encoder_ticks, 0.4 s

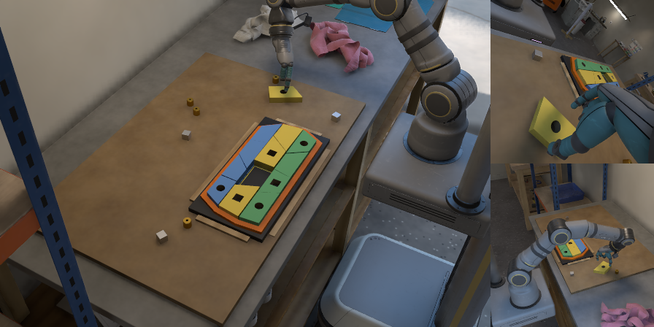R joints 13 39 8 74 24 91 -132, 478 18 910, 0 0 -100, -51 86 0, 42, tips 13 2 105, 13 76 106, 5 36 62. Torso joints 481. Base. Camera -33 1183 1798, 34 -64 -69, -87 -48 1
2200,2487,2140,2895,2321,3084,551,42,13,2,105,13,76,106,5,36,62,481,0,0,2048

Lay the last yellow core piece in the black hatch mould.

2199,2504,2141,2911,2319,3053,539,42,13,2,105,13,76,105,5,36,62,481,0,0,2048
